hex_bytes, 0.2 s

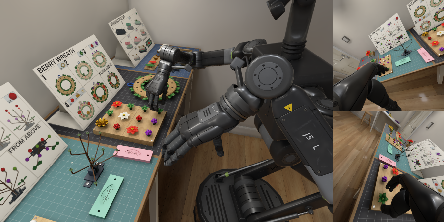R -23 560 779, 0 100 0, -54 0 -84, 42, tips 15 18 125, 24 75 125, 6 76 125, -10 40 66, -22 39 59. L 67 362 328, 0 100 0, 100 0 4, 96, tips 15 12 123, 21 -106 124, 4 -106 125, -13 -107 122, -28 -104 102. Base. Camera 633, 1 61 80, 100 -2 0

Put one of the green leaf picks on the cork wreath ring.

7FC8038C8800800800908800800800800800800800800800800800800800800800800800800800800800000800800800800800800800800800800800800800800800800800800
